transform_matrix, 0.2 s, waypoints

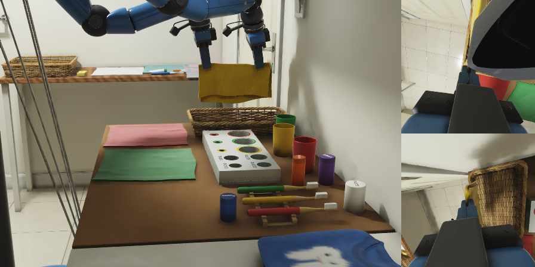R 770 -118 213, 33 12 -94, -48 -84 -28, 4. L 615 -28 214, 22 3 -98, -49 -86 -13, 6. Base. Camera -379 -1379 447, 56 78 -27, 81 -58 0
right matrix: 0.817 -0.475 0.327 0.770 -0.535 -0.836 0.123 -0.118 0.214 -0.275 -0.937 0.213; gripper: 0.004
left matrix: 0.846 -0.488 0.216 0.615 -0.505 -0.863 0.031 -0.028 0.171 -0.135 -0.976 0.214; gripper: 0.006
base: 0.000 0.000 0.000

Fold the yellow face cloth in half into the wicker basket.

right matrix: 0.818 -0.473 0.328 0.770 -0.534 -0.836 0.124 -0.117 0.215 -0.276 -0.937 0.213; gripper: 0.003
left matrix: 0.846 -0.487 0.216 0.615 -0.505 -0.863 0.030 -0.027 0.171 -0.135 -0.976 0.214; gripper: 0.008
